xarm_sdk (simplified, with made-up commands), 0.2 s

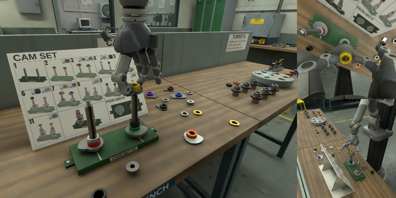R 561 233 185, 3 -3 -100, 32 -95 4, 35, tips 0 -30 157, 30 94 176, 0 29 161, -30 100 175. Camera 206 516 362, 65 -63 -43, -68 -73 3
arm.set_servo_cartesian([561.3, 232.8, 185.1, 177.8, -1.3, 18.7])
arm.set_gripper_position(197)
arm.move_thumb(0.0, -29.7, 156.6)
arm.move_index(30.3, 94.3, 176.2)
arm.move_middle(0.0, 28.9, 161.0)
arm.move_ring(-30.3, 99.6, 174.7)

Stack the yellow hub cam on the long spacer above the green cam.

arm.set_servo_cartesian([561.0, 231.5, 177.9, 177.9, -1.3, 18.6])
arm.set_gripper_position(114)
arm.move_thumb(0.0, -17.7, 152.6)
arm.move_index(30.3, 94.0, 176.4)
arm.move_middle(0.0, 4.9, 148.6)
arm.move_ring(-30.3, 99.2, 174.9)
